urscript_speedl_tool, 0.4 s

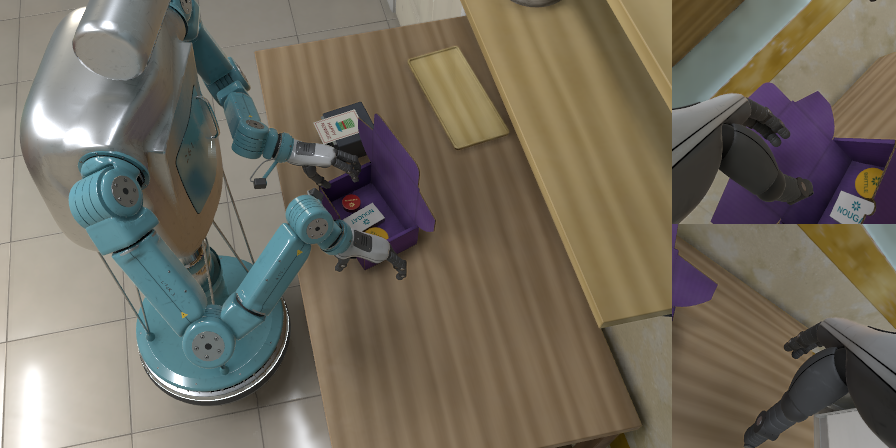R 22 1278 691, 0 100 0, 100 0 -8, 96, tips 15 -12 123, 21 106 124, 4 106 125. L -36 1340 950, 50 87 -3, -87 50 5, 57, tips 15 -10 125, 21 -83 125, 4 -83 125. Base. Camera 1543, -3 85 53, 100 3 0

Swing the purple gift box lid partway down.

speedl(in_tool([0.000, 0.000, 0.000, 0.00, 0.00, 0.00]), a=5) # right
rq_move(0) # right
set_thumb([0.000, 0.000, 0.000]) # right
set_index([0.000, 0.000, 0.000]) # right
set_middle([0.000, 0.000, 0.000]) # right
speedl(in_tool([0.000, 0.000, 0.000, 0.00, 0.00, 0.00]), a=5) # left
rq_move(102) # left
set_thumb([0.000, 0.000, 0.000]) # left
set_index([0.000, 0.000, 0.000]) # left
set_middle([0.000, 0.000, 0.000]) # left
set_base([0.052, -0.238, 0.626])
